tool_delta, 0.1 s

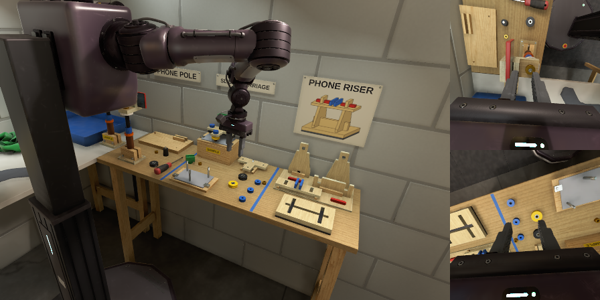R 60 436 893, 1 100 0, -79 1 62, 43. L -409 273 1176, 5 100 -2, -42 0 -91, 23. Base. Camera 649, 2 44 90, 100 -5 0

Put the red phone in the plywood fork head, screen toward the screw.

R500500500 L523534495500500500500 B500500500
